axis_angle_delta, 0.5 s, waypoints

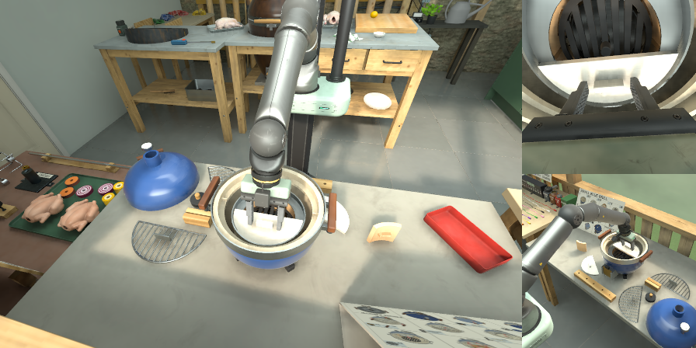R 763 5 145, 25 0 -97, 0 100 0, 64. Base. Camera 1109 106 644, -70 -21 -68, -25 97 -4

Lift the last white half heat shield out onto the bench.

position: 0.0 0.0 -0.1; gripper: 3.4
